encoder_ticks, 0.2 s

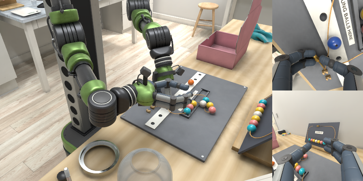R joints 27 11 74 89 -103 -5, 613 -232 151, 81 59 -1, 59 -81 0, 30, tips 0 -24 146, 12 23 147, -12 23 147. L joints -42 14 81 -6 -56 -166, 487 -142 1, -3 -5 -100, 86 -51 0, 7, tips 0 12 129, 12 -13 131, -12 -11 130. Torso joints 648. Base. Camera 805 -717 523, -49 65 -59, 80 60 0
2357,2168,2896,3057,872,1992,30,0,-24,146,12,23,147,-12,23,147,1569,2212,2975,1979,1410,162,7,0,12,129,12,-13,131,-12,-11,130,648,0,0,2048

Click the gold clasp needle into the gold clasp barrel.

2359,2171,2890,3057,871,1990,30,0,-24,145,12,23,147,-12,23,147,1559,2228,2948,1973,1421,178,0,0,17,132,12,5,121,-12,-10,130,648,0,0,2048
